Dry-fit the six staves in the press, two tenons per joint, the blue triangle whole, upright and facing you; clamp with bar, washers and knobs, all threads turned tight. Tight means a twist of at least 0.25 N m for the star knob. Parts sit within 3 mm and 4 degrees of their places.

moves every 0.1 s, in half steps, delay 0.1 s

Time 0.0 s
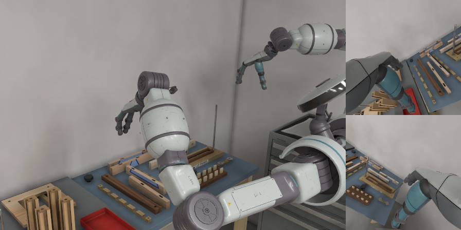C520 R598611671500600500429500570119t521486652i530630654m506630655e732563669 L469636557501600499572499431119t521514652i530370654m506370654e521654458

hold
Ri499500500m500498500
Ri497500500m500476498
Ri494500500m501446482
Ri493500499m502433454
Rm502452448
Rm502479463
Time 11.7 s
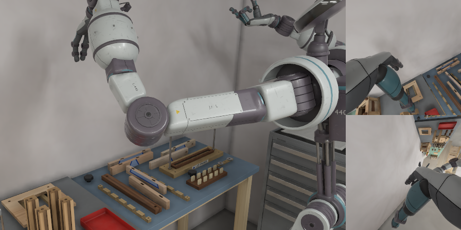C520 R585521710438424518426549455083t521486652i522625654m508555593e744588690 L428568571500600499572499430119t521514652i530370654m506370654e483594482

R464550525428494499500
R461552518430492497500
R460558513430492497500
R458560509430492497500
R456566502431494496500e472506517
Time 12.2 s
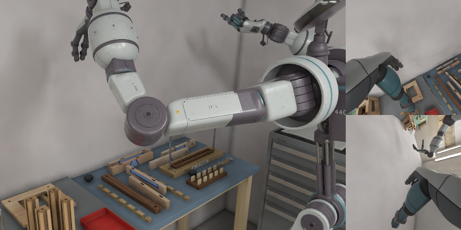C520 R574536717435450557430511429083t521486652i522625654m508555593e737593694 L428568570500600499572499430119t521514652i530370654m506370654e483594482

R455566494432494494500e474498518
R455566486432494494500e471496518
R458572483433494492500e471498518
R460568477436496492500e470494517
R459574474437496490500e471492518
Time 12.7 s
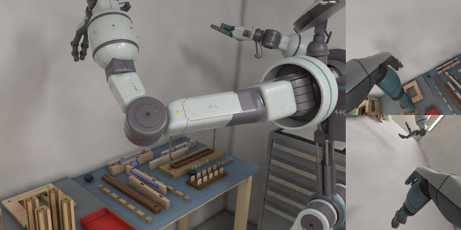C520 R562556715430494571433470432083t521486652i522625654m508555593e729595699 L428568571500600499572499430119t521514652i530370654m506370654e483594482

R463570470440498490500e470490517
R465574466441500488500e470490517
R470570463444502488500e468486516
R474570461445504486500e470484517
R477568460448504486500e468482516
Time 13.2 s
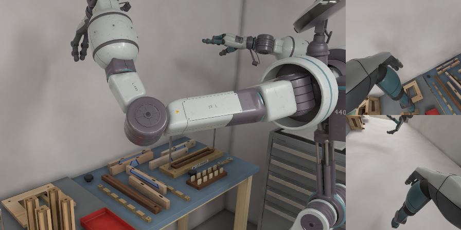C520 R553577705432538562429446455083t521486652i522625654m508555593e720593703 L428568571500600499572499430119t521514652i530370654m506370654e483594482

R482566461451506486500e470480513
R487564460454508485500e469478512
R493564460455510484500e469476512
R496564462458512483500e473476512
R499556464460514483500e474474511
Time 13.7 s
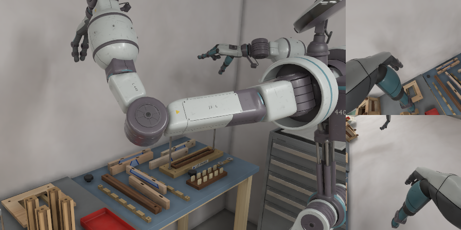C520 R550596694443570543419443486083t521486652i522625654m508555593e713588707 L428569571501600499572499430119t521514652i530370654m506370654e483594482

R502556467463516482500e474474511
R507554468465516484500e476474509
R510552470468516483500e477472508
R515548474472518484500e478472506
R517544478475520484500e481472506
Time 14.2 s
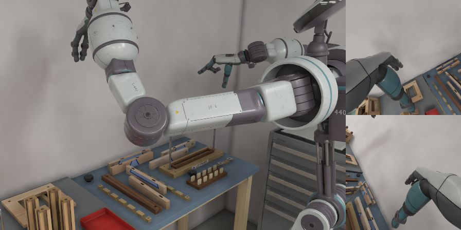C520 R552611685460588525412456515083t521486652i522625654m508555593e706582709 L428568571501600499572499430119t521514652i530370654m506370654e483594482

R518544479476520482500e478472506
R519540482479518484500e482472504
R522540484482518484500e485472504
R524536488484520485500e486474502
R523530490485520486500e486474502
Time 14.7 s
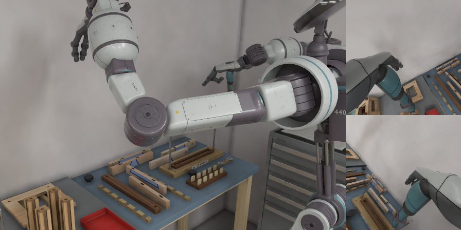C520 R559623680476596513411473538083t521486652i522625654m508555593e702575710 L428569571501600499572499430119t521514652i530370654m506370654e483594482

R524528491487520488500e484474501
R526528492488518486500e489476502
R524522495490516487500e490478500
R522518497491516488500e488476499
R522520497493516490500e486482499
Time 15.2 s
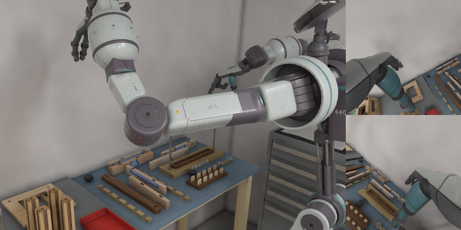C520 R566630678488599505417488555083t521486652i522625654m508555593e699569711 L428568571500600500572499430119t521514652i530370654m506370654e483594482

R521518496494514491500e490482500
R520514497496514492500e490482500
R518512499496512492500e491484498
R517510500498510493500e494486498
R514508501499510494500e491486498
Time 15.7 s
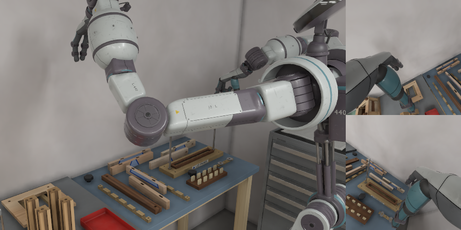C520 R571634677496600501424496565083t521486652i522625654m508555593e697564710 L428568571501600499572499430119t521514652i530370654m506370654e483594482

R512508501499508494500e493490500
R507506500498506496500e497490500
R507504500498504496500
R506504499500504497500
hold
